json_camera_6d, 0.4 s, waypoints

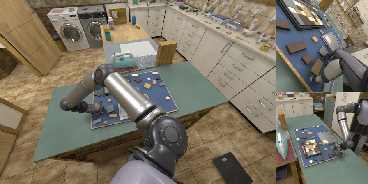R -265 134 659, 0 61 79, 95 -26 19, 40, tips 12 3 105, 13 75 106, 5 36 62, -8 34 56. Base. Head -57 52. Camera 633, 0 -61 -79
{"arm": {"position": [-0.265, 0.134, 0.659], "rotation": [-0.321, -0.748, 0.581, 0.947, -0.256, 0.193], "gripper": 0.040, "thumb": [0.012, 0.003, 0.105], "index": [0.013, 0.075, 0.106], "middle": [0.005, 0.036, 0.062], "ring": [-0.008, 0.034, 0.056]}, "base": [0.000, 0.000, 0.000], "head": [-0.990, 0.910]}

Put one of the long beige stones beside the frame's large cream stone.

{"arm": {"position": [-0.265, 0.138, 0.664], "rotation": [-0.329, -0.742, 0.585, 0.944, -0.260, 0.201], "gripper": 0.040, "thumb": [0.012, 0.005, 0.105], "index": [0.013, 0.074, 0.106], "middle": [0.005, 0.036, 0.062], "ring": [-0.008, 0.034, 0.055]}, "base": [0.000, 0.000, 0.000], "head": [-0.990, 0.910]}
